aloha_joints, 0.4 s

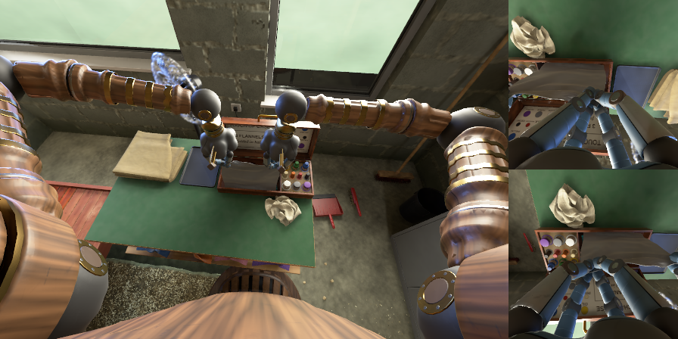R joints 37 79 -96 124 74 -87 42, 534 -44 1082, 5 7 -100, 70 71 9, 0, tips 0 -9 181, 12 -2 181, -2 10 181, -14 3 182. L joints 48 96 -108 128 81 -68 36, 535 145 1074, 5 -6 -100, -70 71 -8, 0, tips 0 10 180, 11 4 184, 1 -9 183, -10 -2 183. Torso joints 478. Camera 105 3 1708, 53 4 -85, 7 -100 0
[0.829, 1.670, -1.884, 2.231, 1.410, -1.192, 0.632, 0.00, 0.000, 0.010, 0.180, 0.011, 0.004, 0.184, 0.001, -0.009, 0.183, -0.010, -0.002, 0.183, 0.649, 1.382, -1.680, 2.165, 1.299, -1.517, 0.736, 0.00, 0.000, -0.009, 0.181, 0.012, -0.002, 0.181, -0.002, 0.010, 0.181, -0.014, 0.003, 0.182, 0.478]

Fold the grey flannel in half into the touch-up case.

[0.810, 1.658, -1.911, 2.190, 1.357, -1.169, 0.627, 0.00, 0.000, -0.018, 0.161, -0.037, 0.000, 0.151, 0.000, 0.036, 0.152, 0.033, 0.000, 0.152, 0.646, 1.372, -1.701, 2.125, 1.246, -1.489, 0.705, 0.00, 0.000, 0.020, 0.161, -0.027, 0.000, 0.151, 0.000, -0.030, 0.151, 0.028, 0.000, 0.151, 0.479]
